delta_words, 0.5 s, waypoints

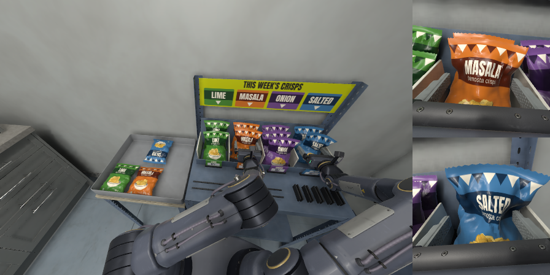R 576 579 494, 10 19 98, 99 0 -11, 110. L 227 578 532, 11 17 98, 99 1 -11, 110. Base. Camera 1544, 0 70 71, 100 0 0

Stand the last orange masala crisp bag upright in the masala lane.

R left 11 up 41 near 93 tipnear 20 ccw 1 tipleft 2 L left 11 up 39 near 93 tipnear 19 tipleft 2 B500500500
